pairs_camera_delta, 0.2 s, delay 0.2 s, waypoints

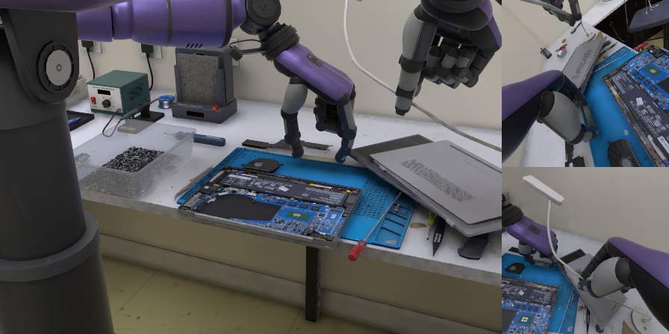R 280 -122 1006, -24 80 55, 59 -33 74, 0, tips 24 71 217, 30 93 219, 11 79 110, -18 75 98, -39 73 89. L 157 -38 1272, 3 90 44, -94 -13 33, 46, tips 27 -31 218, 27 -130 220, 11 -76 120, -17 -71 107, -37 -70 97. Camera 577, -3 -90 -44

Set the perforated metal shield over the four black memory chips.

R: position x=+0 y=+0 z=+0 rotation rx=+0.0 ry=+0.2 rz=-0.4 thumb thumb_x=+0 thumb_y=+10 thumb_z=-3 index index_x=+2 index_y=-9 index_z=-3 middle middle_x=+0 middle_y=+0 middle_z=+0 ring ring_x=+0 ring_y=+1 ring_z=-1 little little_x=+1 little_y=-1 little_z=+0 | L: position x=-20 y=+5 z=-53 rotation rx=-0.4 ry=+0.4 rz=+0.4 grip=-15 thumb thumb_x=+0 thumb_y=-9 thumb_z=-1 index index_x=+1 index_y=+9 index_z=-1 middle middle_x=+1 middle_y=+0 middle_z=-8 ring ring_x=-1 ring_y=-1 ring_z=-7 little little_x=+0 little_y=-2 little_z=-7
